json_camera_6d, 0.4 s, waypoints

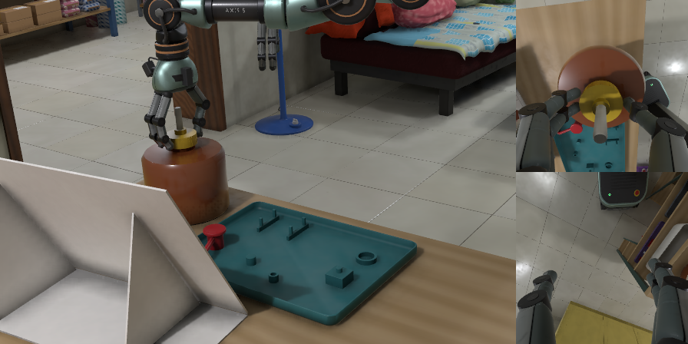R 31 -261 1788, 7 92 38, -14 39 -91, 126, tips 0 -75 146, 12 74 147, -12 74 147. L -141 -69 1482, 7 92 38, 72 -31 62, 59, tips 0 39 146, 12 -38 147, -12 -38 147. Base. Camera 645, -7 -92 -38
{"right": {"position": [0.031, -0.261, 1.788], "rotation": [0.987, -0.011, -0.159, -0.142, 0.389, -0.910], "gripper": 0.126, "thumb": [0.000, -0.075, 0.146], "index": [0.012, 0.074, 0.147], "middle": [-0.012, 0.074, 0.147]}, "left": {"position": [-0.141, -0.069, 1.482], "rotation": [-0.691, -0.230, 0.685, 0.720, -0.306, 0.623], "gripper": 0.059, "thumb": [0.000, 0.039, 0.146], "index": [0.012, -0.038, 0.147], "middle": [-0.012, -0.038, 0.147]}, "base": [0.000, 0.000, 0.000]}

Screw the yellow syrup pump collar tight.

{"right": {"position": [0.031, -0.261, 1.788], "rotation": [0.987, -0.010, -0.159, -0.142, 0.389, -0.910], "gripper": 0.126, "thumb": [0.000, -0.075, 0.146], "index": [0.012, 0.074, 0.147], "middle": [-0.012, 0.074, 0.147]}, "left": {"position": [-0.143, -0.069, 1.483], "rotation": [-0.996, 0.080, -0.029, -0.057, -0.375, 0.925], "gripper": 0.049, "thumb": [0.000, 0.034, 0.146], "index": [0.012, -0.033, 0.147], "middle": [-0.012, -0.033, 0.147]}, "base": [0.000, 0.000, -0.001]}
